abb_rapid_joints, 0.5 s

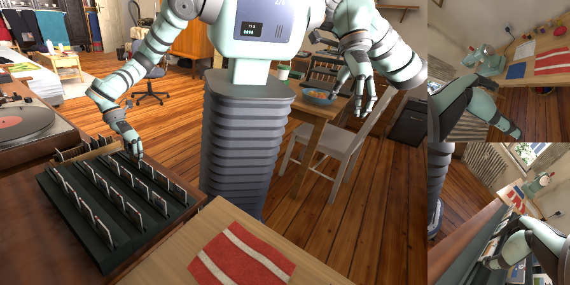R joints -27 33 18 110 94 -80 -39, 235 -406 815, 0 0 -100, 73 68 0, 30, tips 13 9 104, 13 68 105, 5 37 60. L joints 49 40 -42 136 94 -147 131, 389 113 1060, 0 0 -100, -100 0 0, 81, tips 13 10 103, 18 -89 104, 3 -90 105. Torso joints 328. Base. Camera 807 -256 1217, -84 15 -52, 13 99 7
T_ROB_R: MoveAbsJ [-27.3,32.9,18.4,109.6,94.3,-80.3,-39.1], vmax, fine, tool0;
T_ROB_R: g_MoveTo 30.3;
T_ROB_R: Set_thumb [13.1,9.4,104.4];
T_ROB_R: Set_index [13.2,67.9,105.0];
T_ROB_R: Set_middle [5.1,36.9,59.8];
T_ROB_L: MoveAbsJ [49.1,39.8,-41.5,135.6,93.7,-146.7,131.3], vmax, fine, tool0;
T_ROB_L: g_MoveTo 80.6;
T_ROB_L: Set_thumb [12.7,10.3,103.3];
T_ROB_L: Set_index [17.8,-89.1,104.3];
T_ROB_L: Set_middle [3.5,-89.6,105.2];
Set_torso [328.2];
Set_base [0.0,0.0,0.0];

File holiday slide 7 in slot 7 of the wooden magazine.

T_ROB_R: MoveAbsJ [-28.6,35.2,19.4,112.9,96.0,-81.0,-35.7], vmax, fine, tool0;
T_ROB_R: g_MoveTo 15.5;
T_ROB_R: Set_thumb [13.1,17.9,103.7];
T_ROB_R: Set_index [13.8,59.3,104.4];
T_ROB_R: Set_middle [5.2,36.9,56.4];
Set_base [0.0,-0.1,0.0];
